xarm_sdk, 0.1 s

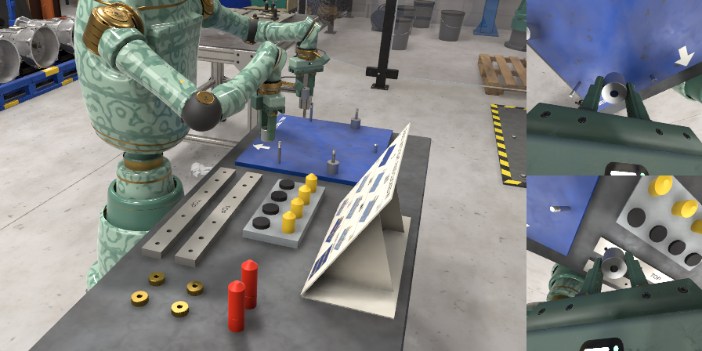R 425 -38 167, 0 0 -100, 70 -71 0, 36. L 428 371 168, 0 0 -100, -71 -70 0, 36. Base. Camera 833 -1361 713, -27 86 -44, 95 31 3
right.set_servo_cartesian([425.3, -38.3, 167.0, -180.0, -0.1, 44.5])
right.set_gripper_position(275)
left.set_servo_cartesian([428.3, 371.4, 168.1, -179.9, -0.2, -45.4])
left.set_gripper_position(275)
base.move(0.0, 0.0, 0.0)

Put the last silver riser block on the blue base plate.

right.set_servo_cartesian([425.2, -38.2, 167.8, -180.0, -0.1, 44.5])
right.set_gripper_position(0)
left.set_servo_cartesian([428.0, 371.7, 168.8, -179.8, -0.2, -45.4])
left.set_gripper_position(0)
base.move(-0.2, 41.6, 0.0)
